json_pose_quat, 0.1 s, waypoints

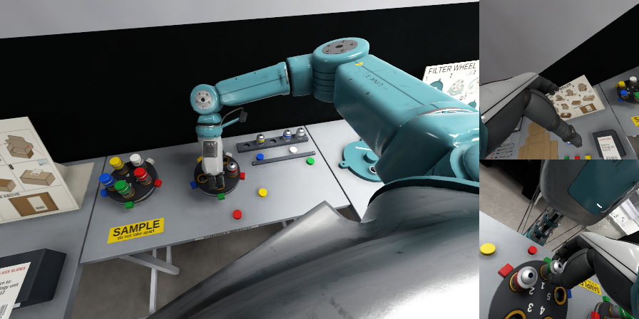R 373 -128 118, 1 -1 -100, -84 54 -1, 25, tips 14 25 124, 24 65 125, 6 66 125. L 446 351 529, 0 0 -100, -100 0 0, 96, tips 15 12 123, 21 -106 124, 4 -106 125. Base. Head -31 54. Camera 105 -38 589, 50 -31 -81, -52 -85 0
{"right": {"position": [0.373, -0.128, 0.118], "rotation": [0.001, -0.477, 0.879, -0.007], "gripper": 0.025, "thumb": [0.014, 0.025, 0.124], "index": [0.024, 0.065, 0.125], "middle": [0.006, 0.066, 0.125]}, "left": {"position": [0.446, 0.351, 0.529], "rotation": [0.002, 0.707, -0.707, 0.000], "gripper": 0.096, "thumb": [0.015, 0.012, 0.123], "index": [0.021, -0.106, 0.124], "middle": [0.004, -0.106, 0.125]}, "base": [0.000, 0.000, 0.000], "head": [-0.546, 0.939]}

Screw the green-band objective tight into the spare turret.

{"right": {"rotation": [0.004, -0.340, 0.940, -0.003], "gripper": 0.009, "thumb": [0.017, 0.045, 0.118], "index": [0.023, 0.056, 0.122], "middle": [0.005, 0.055, 0.120]}, "left": {"position": [0.445, 0.351, 0.528], "rotation": [0.000, 0.707, -0.707, 0.000]}, "head": [-0.543, 0.938]}
